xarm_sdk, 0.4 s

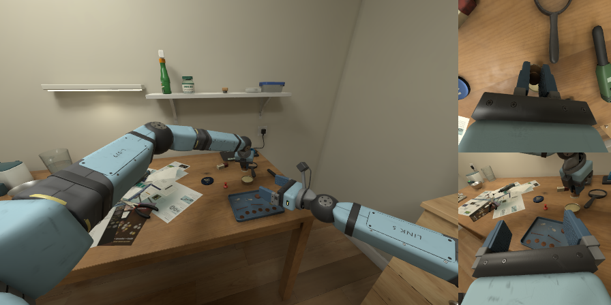R 614 150 176, 26 96 -9, 97 -26 0, 94. L 857 363 91, 43 12 -90, 26 -96 0, 19. Camera 147 47 508, 79 47 -40, 51 -86 0
right.set_servo_cartesian([614.1, 149.9, 176.1, -177.6, -85.1, 72.5])
right.set_gripper_position(850)
left.set_servo_cartesian([856.7, 363.5, 90.7, -179.9, -26.4, 15.2])
left.set_gripper_position(169)

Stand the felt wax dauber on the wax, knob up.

right.set_servo_cartesian([614.1, 149.6, 176.2, -177.4, -85.1, 72.2])
left.set_servo_cartesian([830.3, 334.2, 78.0, -180.0, -26.1, 15.2])
left.set_gripper_position(0)
